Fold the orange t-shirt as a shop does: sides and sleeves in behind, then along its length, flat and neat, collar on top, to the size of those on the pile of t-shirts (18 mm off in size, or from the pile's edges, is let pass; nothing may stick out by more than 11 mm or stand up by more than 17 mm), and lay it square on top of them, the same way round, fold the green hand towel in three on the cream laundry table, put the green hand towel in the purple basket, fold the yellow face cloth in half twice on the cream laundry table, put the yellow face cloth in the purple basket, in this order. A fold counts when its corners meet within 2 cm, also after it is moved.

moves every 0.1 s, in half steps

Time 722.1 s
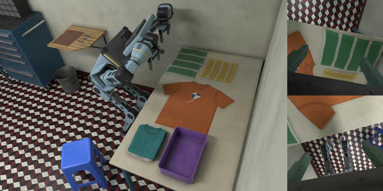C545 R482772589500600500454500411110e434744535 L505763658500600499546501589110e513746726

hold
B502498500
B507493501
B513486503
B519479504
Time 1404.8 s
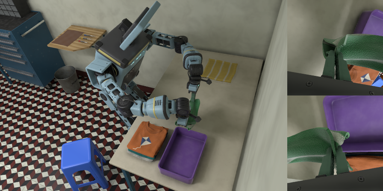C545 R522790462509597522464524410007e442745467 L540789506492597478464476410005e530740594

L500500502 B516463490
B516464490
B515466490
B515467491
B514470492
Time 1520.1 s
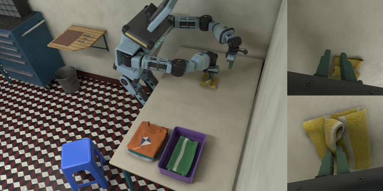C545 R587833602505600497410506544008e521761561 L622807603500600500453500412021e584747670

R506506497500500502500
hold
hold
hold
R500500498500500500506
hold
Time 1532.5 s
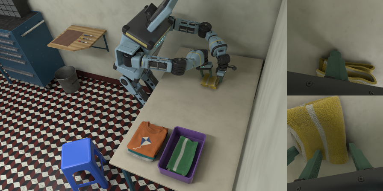C545 R581834613520597490412522543058e521759561 L607838599500600500453500412000e583761669

R483502509 L513482494
R483496509 L517472495
R489482506 L519462495
R493472505 L518460497
R498478502 L510474498
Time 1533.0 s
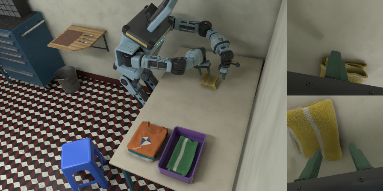C545 R577830615520597490412523543058e521757560 L611829598500600500453500412000e583758667

hold
R500500500
L502500500
hold
L500500502500500500510
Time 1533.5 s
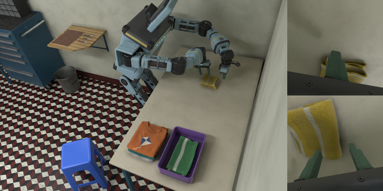C545 R577830615520597490412522543058e521756560 L611829598500600500453500412000e583757667

L495500505502500500507
L491498508502500500511
L488496512
L485498517500500500520
L479500518
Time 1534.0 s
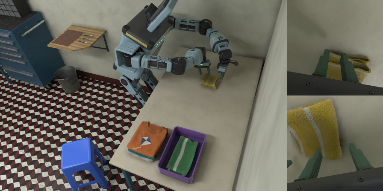C545 R577830615520597490412522543058e521756560 L608828601500600500453500412024e584756671

L477500520500500500508
L477502520
L479506518500500500507
L478508516
L480510513500500500503e502496514
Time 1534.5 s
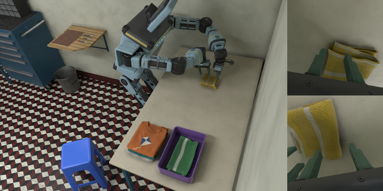C545 R577830615520597490412522543058e521757560 L602830606500600500453500412042e586756678

L486510510
L491508506
hold
L498500500
hold
L500500500
hold
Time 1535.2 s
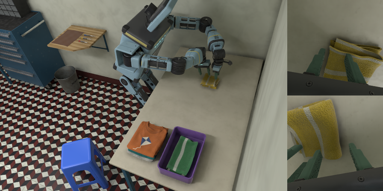C545 R577830615520597490412522543058e521756560 L600831607501600500453500412042e586756679

L500506500
L498510502500500500497
L498512502
L500512500
L500512500
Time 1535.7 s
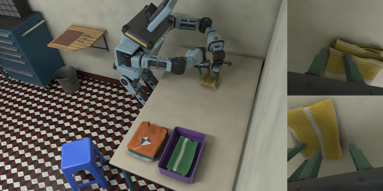C545 R577830615520597490412522543058e521756560 L600834607501600500453500412039e586757679

L498512500
L498508500
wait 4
L500502500
hold
hold
hold
L498500498500500500496
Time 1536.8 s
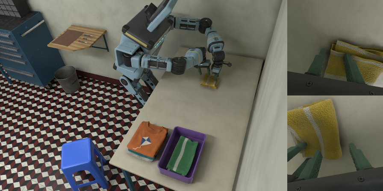C545 R577830615520597490412522543058e521756560 L599835607501600500453500412039e585758679

L497500496500500500490
L497500494
L497502494500500500493
L497502494
L497500494500500500494
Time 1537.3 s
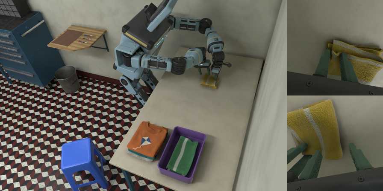C545 R577830615520597490412522543058e521756560 L599835606500600500453500412022e585758678

L497500492
L497500492500500500495
L497502494
L497502494500500500494
L497502494500500500494
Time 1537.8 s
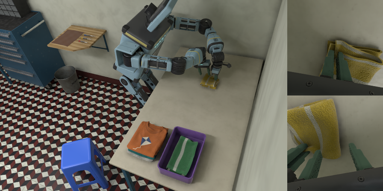C545 R577830615520597490412522543058e521756560 L598835604500600500453500412006e585758676

L497502496
hold
L500504498
L500504500500500500490
hold
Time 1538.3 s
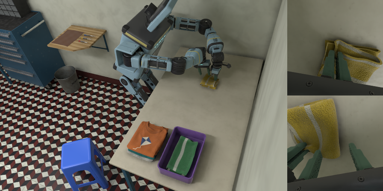C545 R577830615520597490412522543058e521756560 L597835603500600500453500412004e585758676

hold
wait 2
L503504504504500499510
L505502507508500497515
L505502507509498494500
L505498507509498494507
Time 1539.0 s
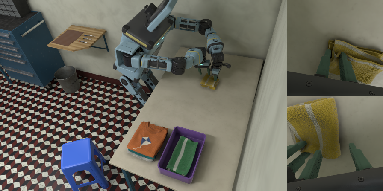C545 R577830615520597490412522543058e521756560 L598835604502600504453505412019e585758674

L503498508509500494500
L503498506511502494506
L503498506511500494500
L503496506509500494503
L503498508508500497500
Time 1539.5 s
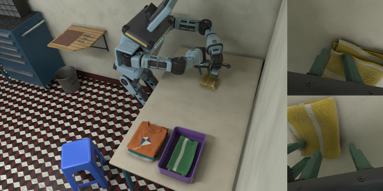C545 R577830615520597490412522543058e521756560 L599834606507599513454515413035e584756671

L503500506
L502500502502500500500
hold
hold
hold
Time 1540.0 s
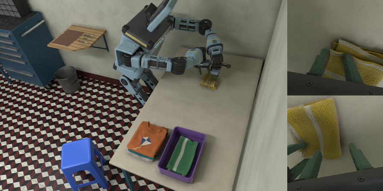C545 R577830615520597490412522543058e521756560 L599834606508598515454517413035e584756670

L500502498500500500495
L497502496500500498490
L495500495504500497500
L497498494508500497494
L497500494508500497500
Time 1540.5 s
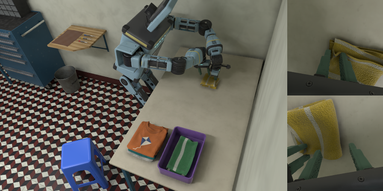C545 R577830615520597490412522543058e521756560 L599834606510598518454520413019e583756668

L497500494507500495495
L497500494507500495500
hold
L500500498502500500500
hold
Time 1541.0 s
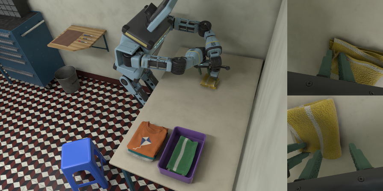C545 R577830615520597490412522543058e521756560 L598834604512597523455526415014e582756664

hold
hold
Le501492494
Le501482492
Le498476490
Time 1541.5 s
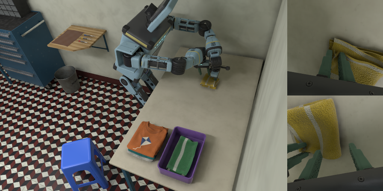C545 R577830615520597490412522543058e521757560 L598834604512597523455526415014e582754663

L500500498500500500493
L497500496500500500493
L495502497
L497496496498500500495
L500492498496500503500
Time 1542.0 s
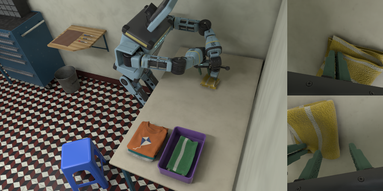C545 R577830615520597490412522543058e521756560 L597833603512597522455525414004e581752662

L502490500494500503500
L504492499492500503500
hold
hold
hold
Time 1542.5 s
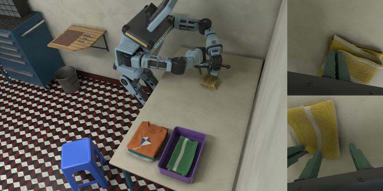C545 R577830615520597490412522543058e521756560 L598832603510598519454521414004e582751664

L502500498
L503502495
L503506493498500502500
L501508494496500503500
L501510494494500503500
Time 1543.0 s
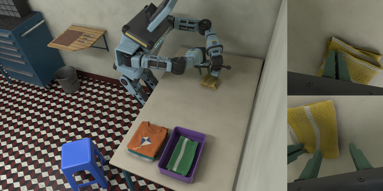C545 R577830615520597490412522543058e521756560 L598833602509598517454519413004e582752663

L501510496494500503510
L504508501498500500508
L505504505500500500514
L505500507
L505498507500500500514
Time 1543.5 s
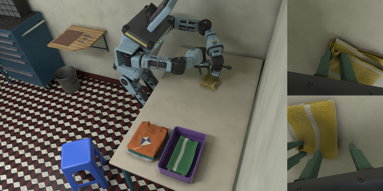C545 R577830615520597490412522543058e521756560 L599834603508598516454518413027e582753665

L507498507
L508500509500500500510
L508500511
L506498509
hold
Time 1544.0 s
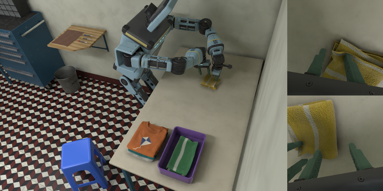C545 R577830615520597490412522543058e521756560 L601834605508598516454518413040e583753667

hold
hold
L500492500496500503500
L500482500490500504505
L497482496483500507500
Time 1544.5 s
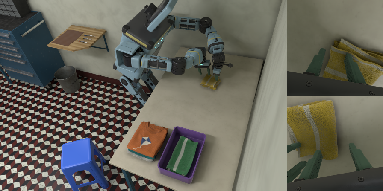C545 R577830615520597490412522543058e521756560 L601831605506599511454512412045e584752669

L492490491482500511500
L493496493487500508500
hold
hold
hold
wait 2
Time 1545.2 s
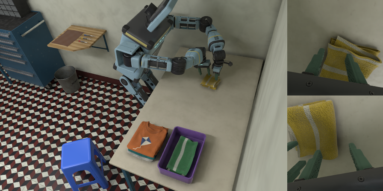C545 R577830615520597490412522543058e521756560 L600830604502600503453503412045e585752674

R493490493500506502500
R482480487501512504497
R474472478503518504500
R469466473503524506500
R467468469505530505500
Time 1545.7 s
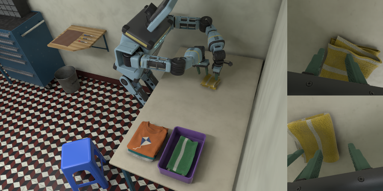C545 R572824611516598490418519554055e520753554 L600830604502600503453504412045e585752674

R469474469507532507497
R472482468509534507500
R477484469509534507500 L500502500
R477486473509532507500 L500506500
R477486473509532507497 L500512498498500500500
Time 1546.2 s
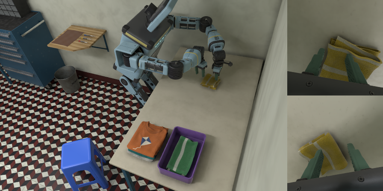C545 R565818602507600494438509578052e515752544 L600831604502600503453504412045e585752674

R480490475509534507500 L498516498
R482492475511534504500e480496467 L498516498498500502500
R482490477511532504500 L498516498496500503500
R482490475509532507497 L498514498496500503495
R482492475509532507500 L498508498
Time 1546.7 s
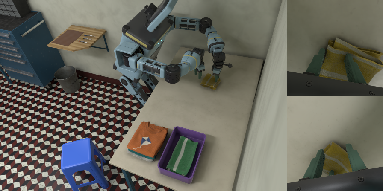C545 R560816595502600502466498594046e510751534 L599835603500600500453500412040e585755674

R480494475509534507500 L497504496500500500494
R482494475509534505500 L497502494
R482494475509532503497 L497502494500500500494
R481494473506534501500 L497500494
R481494471506534499500 L497500494500500500494
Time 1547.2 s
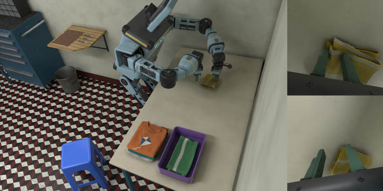C545 R555814588500599510497490599043e502753525 L599835602500600500453500412028e585755673

R481494471506534499500 L497500492
R481494471506534499500 L497502492500500500493
R481496473504534499500 L495502495
R481496473504534499497 L497502496500500500496
R484496474504532499500 L497502494
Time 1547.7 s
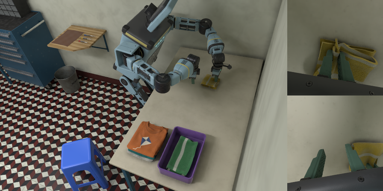C545 R549812580505599514529485594040e492753517 L598835600500600500453500412013e584756672

R486498476504528499500 L497502494500500500494
R489498480504522499500 L497500494500500500494
R491498485502514500500 L497500494
R497500492500508500500
hold
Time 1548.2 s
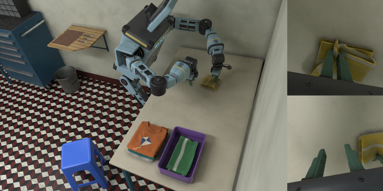C545 R547812575508598515546483587040e487753513 L597835599500600500453500412009e584756671

hold
hold
L500496500499500496500
L500488502496500490500
L498480502496500487500
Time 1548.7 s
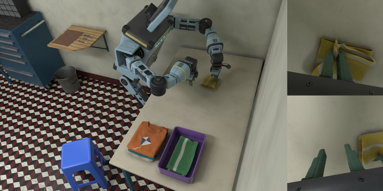C545 R547812575508598515546483587040e487753513 L597833599505600499453501412009e584755672

L497474505495498483500
L495466505492498479500
L493460507492500477500e506460521
L489460510494500477500
L484462511494498477500
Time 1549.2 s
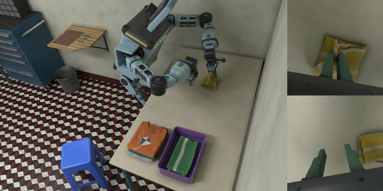C545 R547812575508598515546483587040e487753513 L595824601523597493454505411009e586746677

L480464513494498479500
L478464516496498478500
L475470518497498480500
L471476521497498480500
L471480521495498483500
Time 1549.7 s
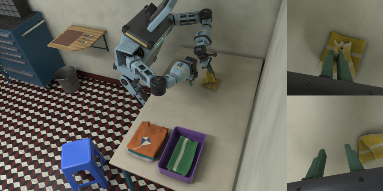C545 R547812575508598515546483587040e487753513 L587815606544589489457510410009e586739680

L469484521495498485500
L467486524495498485500e497486494
L463488524495498485500
L463494524496498487500
L465498522496498488500
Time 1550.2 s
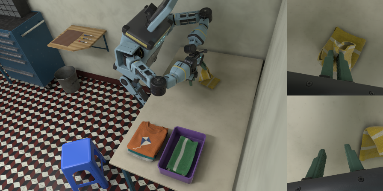C545 R547812575508598515546483587040e487753513 L578812612556582486461511409009e586737679

L463504524496500488500
L463508524496500488500
L465512522496500490500
L467514522495500493500e494516479
L467518522497500494500e496514478
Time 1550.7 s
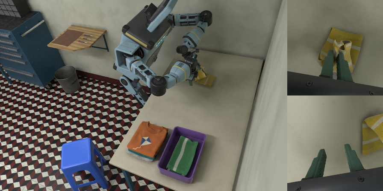C545 R547812575508598515546483587040e487753513 L568815618563576482461510408009e585741675

L469522519499498494500
L470524517
L476524514498500498500
L484522511498500498500
L487516508500500498500
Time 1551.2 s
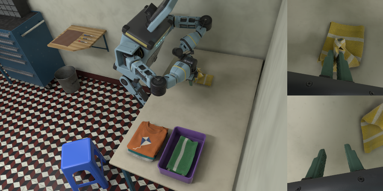C545 R547812575508599515546483587040e487753513 L562821622565574482462510408009e584748670

L492508503
hold
hold
hold
R509500505
R520500509
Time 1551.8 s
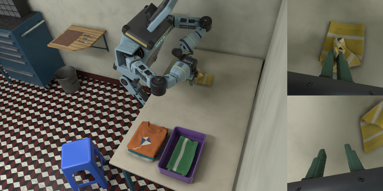C545 R548812576508598515546483587040e487754513 L561822622565574482462511408009e584749669

R533502515
R542504520498500502500e539494528
R546508523496500503500
R551510526
R549512528496500501500
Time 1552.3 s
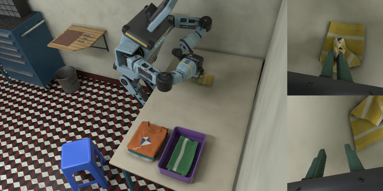C545 R559814581507599514546485587040e498753521 L561822622565574482462511408009e584749669

R547512529
R546514531498500500500
R544516531496500503500
R542518534
R540520536494500501500
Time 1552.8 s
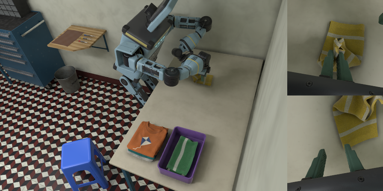C545 R571818590505599511546488588040e509755534 L561822622565574482462511408009e584749669

R540522536494500503500
R539526538494500503500
R536530537494500501500
R532532535494500501500
R528536532494500503500
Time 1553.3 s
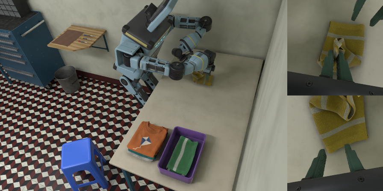C545 R581825600502600505546495588040e518759552 L561822622565574482462511408009e584749669

R523540529494500503500
R516544522494500503500
R508544513494500501500
R505534505
R502526502
